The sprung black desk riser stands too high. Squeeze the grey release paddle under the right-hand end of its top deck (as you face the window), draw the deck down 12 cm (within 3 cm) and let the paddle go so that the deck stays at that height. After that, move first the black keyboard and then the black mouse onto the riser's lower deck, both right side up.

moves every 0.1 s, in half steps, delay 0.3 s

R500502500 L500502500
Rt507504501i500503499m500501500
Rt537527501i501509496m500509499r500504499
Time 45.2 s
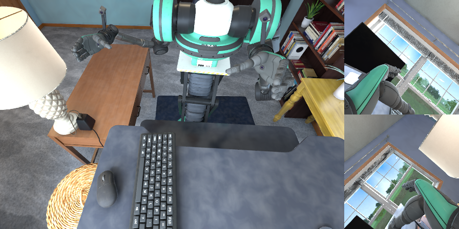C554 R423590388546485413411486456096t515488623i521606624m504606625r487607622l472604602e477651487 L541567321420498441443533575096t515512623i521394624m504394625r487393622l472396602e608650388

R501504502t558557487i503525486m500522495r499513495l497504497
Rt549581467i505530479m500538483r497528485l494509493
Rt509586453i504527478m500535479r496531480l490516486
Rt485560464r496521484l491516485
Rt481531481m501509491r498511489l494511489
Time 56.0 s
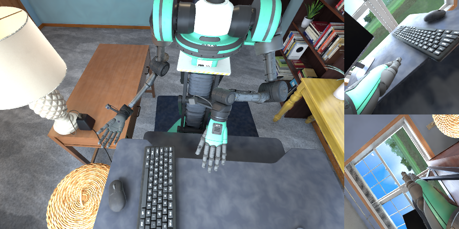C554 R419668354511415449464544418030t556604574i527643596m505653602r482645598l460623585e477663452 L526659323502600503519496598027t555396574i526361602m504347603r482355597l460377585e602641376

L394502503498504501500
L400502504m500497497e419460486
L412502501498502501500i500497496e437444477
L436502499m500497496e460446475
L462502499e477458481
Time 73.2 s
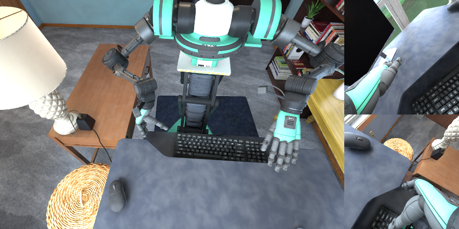C554 R473655336552582476416554504096t515488623i521606624m504606626r487607622l472604602e427627417 L584641317501600503523497597028t555396574i526359600m505347602r483355597l460377585e655609392

R427450448492490519500
R428452445491490520500
R435460434490490522500
R445472424489490525500
R463490410490488527500
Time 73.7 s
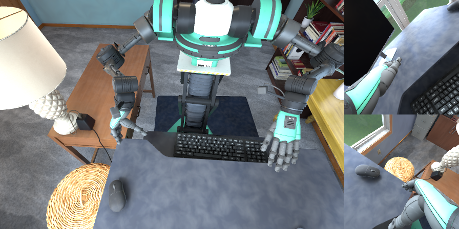C554 R452642322540588474408539491096t515488623i521606624m504606626r487607622l472604602e426619411 L584641317501600503523497597028t555396574i526359600m505347602r483355597l460377585e655609392

R481508402491488528500
R497522397490488529500
R507532398490490529500e554484438
R509542410492492526500
R510550427492494519500
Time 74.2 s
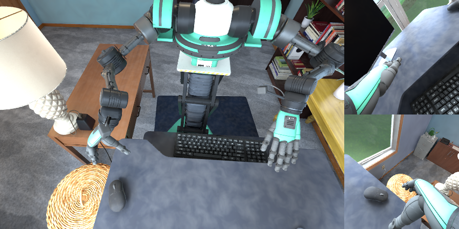C554 R442640298521593471403515479096t515488623i521606624m504606626r487607622l472604602e434615397 L584641317501600503523497597028t555396574i526359600m505347602r483355597l460377585e655609392

R510552450495496510500
R507542473496498505500
R504524488
R503512498
hold
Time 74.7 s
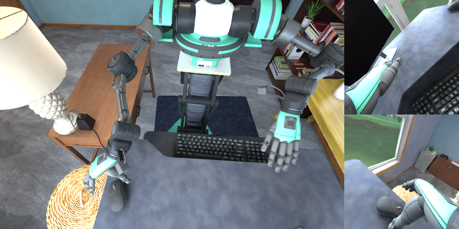C554 R443651281509594468404500473096t515488623i521606624m504606626r487607622l472604602e446615387 L584641317501600503523497597028t555396574i526359600m505347602r483355597l460377585e655608392

hold
hold
hold
R501512497t500505501i500499500m500499499r500499500l500499500
R503524493t500511501i500494501m500494499r500493500l500495503
R506542487t500515501i500489501m500488500r500488500l500492504
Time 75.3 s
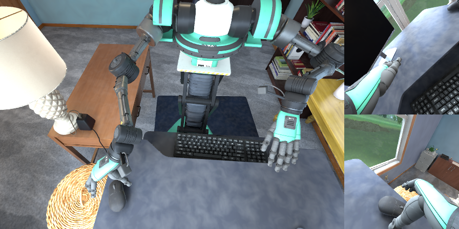C554 R444652280509594467404500473096t515488623i521606624m504606626r487607622l472604602e446615387 L584641317501600503523497597028t555396574i526359600m505347602r483355597l460377585e655608392

R509552483t500513500i500486500m500487500r500489500
R508546486t500512500i500488500m500487500r500489500l501493503
R505532490t500513500i500488500m500488500r500488500l501493503
R502516496t500514500i500487500m500488500r500488500l500489502
R502506499t500512500i500488500m500488500r500488500l500486501
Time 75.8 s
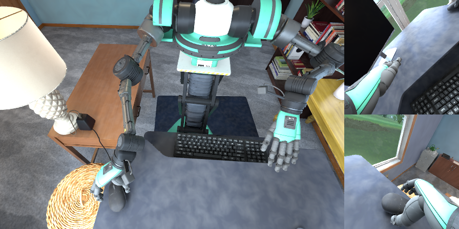C554 R445662277509594467404500473069t515506624i521590625m504591625r487593622l472595607e452617385 L584641317501600503523497597028t555396574i526359600m505347602r483355597l460377585e655608392

Rt500498500i500501500m500488500r500488500l500488500
Rt501505499i500498500m500501500r500496500l500496500
Rt500514498i500496500
Rt500523496i500491499m500502499r500503500
Rt500519497m500498499r500499499
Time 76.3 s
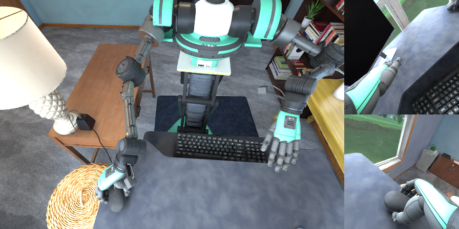C554 R445664277509594467404500473054t516511625i521582625m504578626r487577622l473578609e453618384 L584641317501600503523497597028t555396574i526359600m505347602r483355597l460377585e655608392

Rt500518497i500489499m500494499l500498500
Ri500488499
Rr501498500
Rl500499500
hold
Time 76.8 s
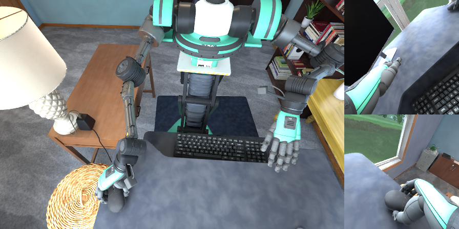C554 R445664276509594467404500473051t516515624i521582625m504581625r487580622l473578609e453618384 L584641317501600503523497597028t555396574i526359600m505347602r483355597l460377585e655608392

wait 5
R501486502 Li500499499
R503472505
R514464527t499517497m500496499
R527468556e448504534 Li500499498
R537480581500502500500e441510545
R546494596500504500500e447516548
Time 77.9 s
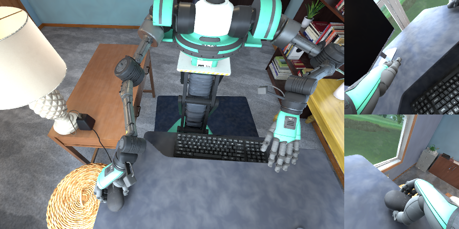C554 R447659278509594467404500473052t515515624i521582625m504581625r488580622l473578609e450618386 L584641317501600503523497597029t555396574i526358599m505347602r483355597l460377585e655608392

R549504601e454520548 Li500500499
R552506602502502499500e462518546
R551506600502502499500e467514543 Li500499499
R551504600500504500500e475510536 Li501496495
R551506600e481510530
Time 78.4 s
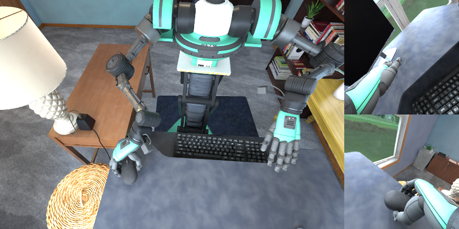C554 R458656302508594466403500475052t515515624i521582625m504581625r488580622l473579609e437623399 L584641317501600503523497597027t555396574i526361602m505347602r483355597l460377585e655609392

R552504602502502499500e486510527
R552506602502502499500e491512524 Li500497496
R551508600502504499500e495512519
R549522594e492496510
R548540583e484468493
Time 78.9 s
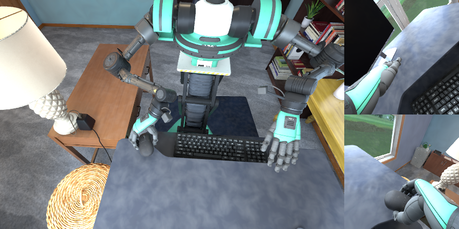C554 R472656329508594466403500478052t515515624i521582625m504581625r488580622l473579609e432627408 L584641317501600503523497597028t555396574i526360601m505347602r483355597l460377585e655608392

R532572553501502502500e492478491
R513600522e504506500
R506612499502502499500e512524504
R501608490e516526504
R498588489e513520502
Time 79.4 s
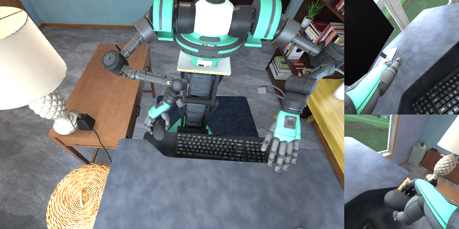C554 R481670346506594466402499480052t515515624i521582625m504581625r488580622l473579609e431626409 L584641317501600503523497597028t555396574i526360601m505347602r483355597l460377585e655608392

R500566493
R500546496
R501530497
R501516497
hold
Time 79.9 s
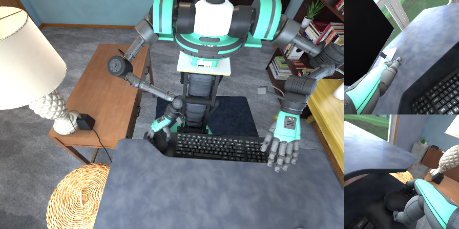C554 R481692344506594466402500481052t515515624i521582625m504581625r488580622l473579609e435632410 L584641317501600503523497597028t555396574i526360601m505347602r483355597l460377585e655609392

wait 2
Rt500509499i500494500m500498500r500499500l501500500
Rt501500500i500499500m500499500r500499500l500501500
Rt500499500i500501500m500501500r500501500
Rt500499500i500502500m500502500r500502500l500502500
Rt500499500i500503500m500503500r500503500l500503500
Rt500498500i500503500m500503500r500504500l500503500
Rt500492500i500506500m500506500r500507500l500508500
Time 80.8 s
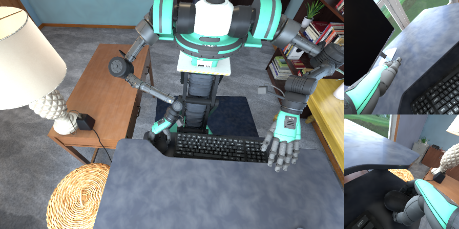C554 R481693343507594466402500481055t515513624i521584625m504582625r488581622l473580609e435633410 L584641317501600503523497597028t555396574i526359601m505347602r483355597l460377585e655609392

Rt500493500i500504500
Ri500501500
Rl500502499
R499496503
R500484507
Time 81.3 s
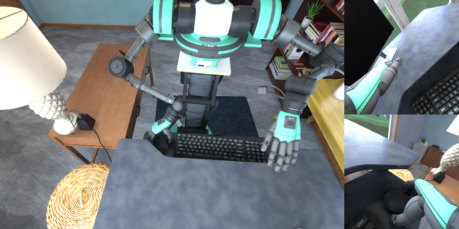C554 R481693343507594466402500481068t515506624i521589625m504588625r488589622l473589609e435633410 L584641317501600503523497597028t555396574i526359601m505347602r483355597l460377585e655609392

R499466514l500499501
R497450523
R500434535500502500500l500499501e477472504
R503424552l500501500
R506424557
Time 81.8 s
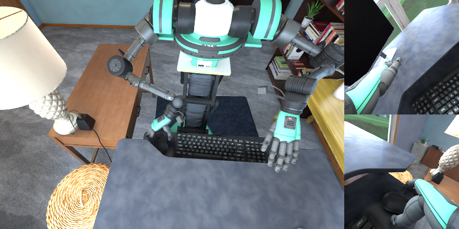C554 R481686346507594466402500481069t515505624i521588625m504589625r488589622l473590609e433631412 L584641317501600503523497597028t555396574i526359601m505347602r483355597l460377585e655609392

R508436551e476446484
R508446544500498500500e474406457
R502458531e480406458
R502472522e491434473
R501486513e496462486
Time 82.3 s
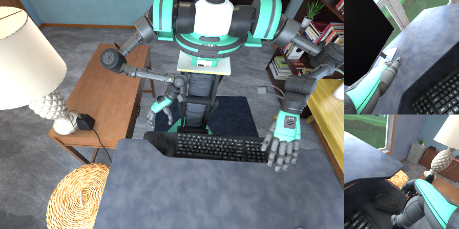C554 R483667359507594466402500481069t515505624i521588625m504589625r488589622l473590609e427619409 L584641317501600503523497597028t555396574i526359601m505347602r483355597l460377585e655608392

hold
hold
hold
R500502500
hold
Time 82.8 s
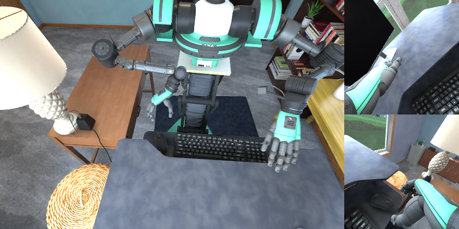C554 R483663362506594466402500481069t515505624i521588625m504589625r488589622l473591609e425611406 L584641317501600503523497597028t555396574i526359601m505347602r483355597l460377585e655608392

hold
hold
hold
hold
hold
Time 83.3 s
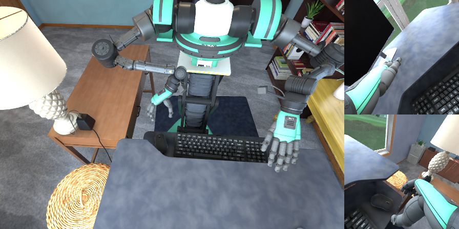C554 R483663362507594466402500481069t515505624i521588625m504589625r488589622l473591609e425610406 L584641317501600503523497597028t555396574i526359600m505347602r483355597l460377585e655608392

hold
hold
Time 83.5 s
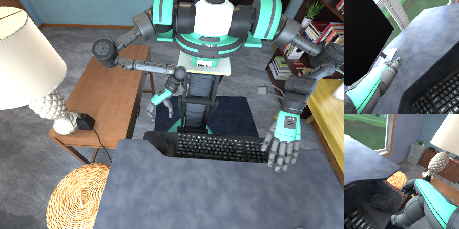C554 R483663362507594466402500481069t515505624i521588625m504589625r488589622l473591609e425610406 L584641317501600503523497597028t555396574i526359600m505347602r483355597l460377585e655608392

hold
hold
hold
hold
hold
hold
hold
hold
hold
hold
hold
hold
hold
hold
hold
hold
hold
hold
hold
hold
hold
hold
hold
hold
hold
hold
hold
hold
hold
hold
Li500500499
hold
Li500500499
Li501496495
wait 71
Li500500499
hold
Li500500499
Li500496495
hold
hold
hold
hold
hold
hold
hold
hold
hold
hold
hold
hold
hold
hold
hold
hold
hold
hold
hold
hold
hold
hold
hold
hold
hold
hold
hold
hold
hold
hold
hold
hold
hold
hold
done
